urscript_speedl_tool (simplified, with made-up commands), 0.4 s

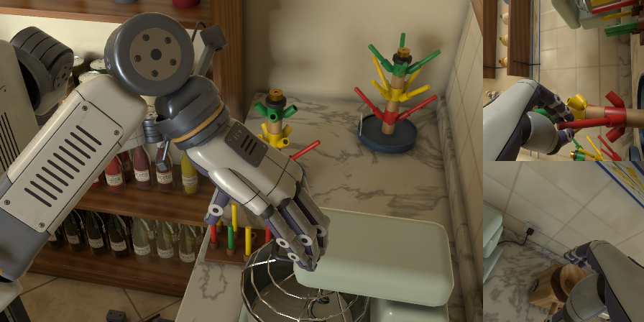R 18 413 392, 0 100 0, 93 0 -36, 96, tips 15 -12 123, 21 106 124, 4 106 125, -13 107 122, -28 104 102. L -31 819 1111, 95 22 23, -32 53 79, 5, tips 14 -36 124, 23 -56 126, 6 -55 125, -10 -43 56, -22 -42 51. Base. Camera 969, -1 63 78, 100 1 0

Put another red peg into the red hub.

right: speedl(in_tool([0.000, 0.000, 0.000, 0.00, 0.00, 0.00]), a=5)
right: rq_move(0)
right: set_thumb([0.000, 0.000, 0.000])
right: set_index([0.000, 0.000, 0.000])
right: set_middle([0.000, 0.000, 0.000])
right: set_ring([0.000, 0.000, 0.000])
right: set_little([0.000, 0.000, 0.000])
left: speedl(in_tool([-0.013, 0.002, -0.012, 0.06, 0.02, 0.01]), a=5)
left: rq_move(255)
left: set_thumb([0.003, -0.002, -0.001])
left: set_index([0.000, 0.000, 0.000])
left: set_middle([0.000, 0.000, 0.000])
left: set_ring([0.000, 0.000, 0.000])
left: set_little([0.000, 0.000, 0.000])
set_base([0.000, 0.000, 0.000])
